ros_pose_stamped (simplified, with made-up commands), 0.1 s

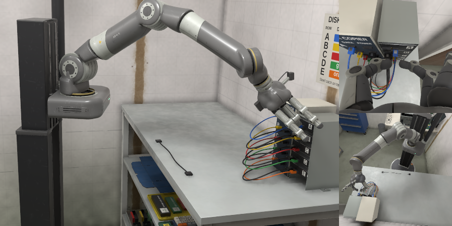R 846 -270 227, 64 20 -74, 30 -96 0, 16, tips 0 -21 158, 30 125 157, 0 19 160, -30 124 157. Base. Camera 432 -1663 613, 0 97 -26, 100 2 5
pose: {position: {x: 0.8462, y: -0.2695, z: 0.2268}, orientation: {x: -0.923, y: -0.140, z: -0.355, w: 0.053}}
gripper: {position: 0.0161}
thumb: {thumb_x: 0.0000, thumb_y: -0.0208, thumb_z: 0.1579}
index: {index_x: 0.0303, index_y: 0.1250, index_z: 0.1565}
middle: {middle_x: 0.0000, middle_y: 0.0187, middle_z: 0.1599}
ring: {ring_x: -0.0303, ring_y: 0.1242, ring_z: 0.1573}
base: {forward: 0.0000, left: 0.0000, turn_left: 0.000}

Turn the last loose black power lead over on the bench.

pose: {position: {x: 0.8410, y: -0.2708, z: 0.2346}, orientation: {x: -0.923, y: -0.140, z: -0.355, w: 0.053}}
gripper: {position: 0.0239}
thumb: {thumb_x: 0.0000, thumb_y: -0.0253, thumb_z: 0.1579}
index: {index_x: 0.0303, index_y: 0.1249, index_z: 0.1566}
middle: {middle_x: 0.0000, middle_y: 0.0232, middle_z: 0.1599}
ring: {ring_x: -0.0303, ring_y: 0.1245, ring_z: 0.1570}
base: {forward: 0.0002, left: 0.0000, turn_left: 0.000}
